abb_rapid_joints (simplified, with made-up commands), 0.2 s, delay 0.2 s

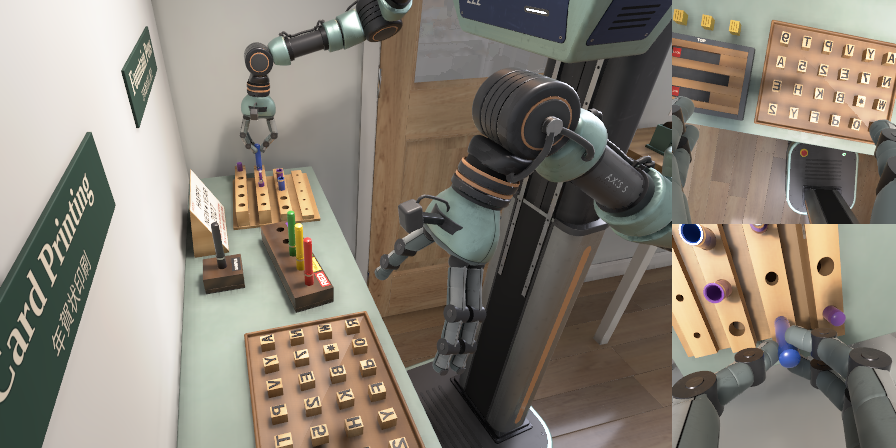R joints -7 52 79 54 -71 10, 394 -565 119, 10 -1 -100, 94 -33 9, 3, tips 0 -11 145, 12 9 146, -12 9 146. L joints -11 14 136 12 -103 101, 402 265 269, 37 0 -93, 0 -100 0, 126, tips 0 75 145, 12 -74 147, -12 -74 147. Torso joints 914. Base. Camera 617 558 625, -31 -77 -56, -93 38 0
T_ROB_R: MoveAbsJ [-6.8,52.2,78.5,54.3,-70.7,10.0], v10, fine, tool0;
T_ROB_R: g_MoveTo 2.5;
T_ROB_R: Set_thumb [0.0,-10.8,144.7];
T_ROB_R: Set_index [11.5,9.0,146.0];
T_ROB_R: Set_middle [-11.5,8.6,145.6];
T_ROB_L: MoveAbsJ [-10.7,14.3,136.4,12.5,-102.7,100.5], v10, fine, tool0;
T_ROB_L: g_MoveTo 126.1;
T_ROB_L: Set_thumb [0.0,75.1,145.4];
T_ROB_L: Set_index [11.5,-74.1,146.5];
T_ROB_L: Set_middle [-11.5,-74.1,146.5];
Set_torso [914.3];
Set_base [0.0,0.0,0.0];

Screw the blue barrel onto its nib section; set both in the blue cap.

T_ROB_R: MoveAbsJ [-4.5,48.7,79.4,45.5,-74.9,62.9], v200, fine, tool0;
T_ROB_R: g_MoveTo 0.0;
T_ROB_R: Set_thumb [0.0,5.5,137.2];
T_ROB_R: Set_index [11.5,-6.6,138.9];
T_ROB_R: Set_middle [-11.5,-4.5,139.8];
T_ROB_L: MoveAbsJ [-10.6,13.9,136.4,12.2,-102.9,100.2], v10, fine, tool0;
Set_base [0.0,0.1,0.0];
